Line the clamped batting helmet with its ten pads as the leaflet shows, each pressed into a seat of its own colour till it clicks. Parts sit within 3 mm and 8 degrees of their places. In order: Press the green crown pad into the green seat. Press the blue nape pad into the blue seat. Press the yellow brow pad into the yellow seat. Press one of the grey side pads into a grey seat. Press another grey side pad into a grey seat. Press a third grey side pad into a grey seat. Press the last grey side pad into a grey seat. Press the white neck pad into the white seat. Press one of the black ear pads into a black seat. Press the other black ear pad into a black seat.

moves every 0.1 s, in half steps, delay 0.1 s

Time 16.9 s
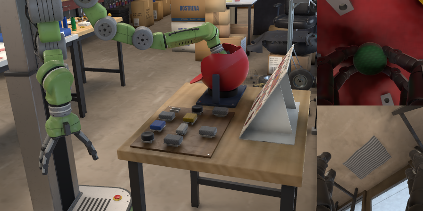C521 R429631493500600500588500547126t518426647i518574647m482574647r482426647e408589564 L580638677539590479486528595036t519526645i518474645m482473646r482527646e478583687

Li502541480m502542479r502458478
Li502541480m502542479r502458478
Li502541480m502542479r502458478
L497502499500498500500t498473489i502541480m502542479r502458478
L499504498i502541480m502542479r502458478
L502506499i502541480m502542479r502458478
L504506498i502541480m502542479r502458478
L504508498i502541480m502542479r502458478
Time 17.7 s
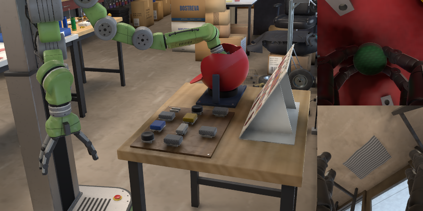C521 R429631493500600500588500547126t518426647i518574647m482574647r482426647e408589564 L581639676539590480485528595036t519526645i518474645m482473646r482527646e479583687

L504510498i503541480m502542479r502458478
L504512498i503541480m502542479r502458478
L505514497i503541480m502542479r502458479
L507516496i503541480m502542479r502458479
